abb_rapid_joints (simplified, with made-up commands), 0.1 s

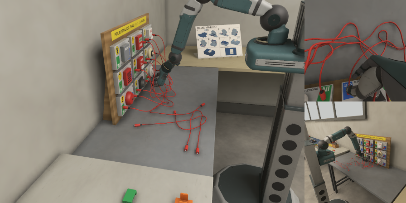R joints 2 64 98 -20 -140, 679 -56 889, 84 -42 -35, -9 52 -85, 12, tips 15 28 124, 15 66 126, 7 44 74. Torso joints 796. Base. Camera 155 1236 1442, 34 -83 -45, -93 -36 -4
MoveAbsJ [2.2,64.5,98.0,-20.4,-139.6], v10, fine, tool0;
g_MoveTo 11.5;
Set_thumb [14.8,28.1,124.4];
Set_index [15.3,65.6,125.6];
Set_middle [6.7,43.7,73.7];
Set_torso [795.8];
Set_base [0.0,0.0,0.0];

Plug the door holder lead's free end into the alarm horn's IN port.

MoveAbsJ [2.4,61.6,105.7,-25.2,-139.8], v400, fine, tool0;
Set_thumb [14.8,27.6,124.5];
Set_index [15.2,65.4,125.6];
Set_middle [6.6,43.7,73.8];
Set_base [0.1,0.0,0.0];
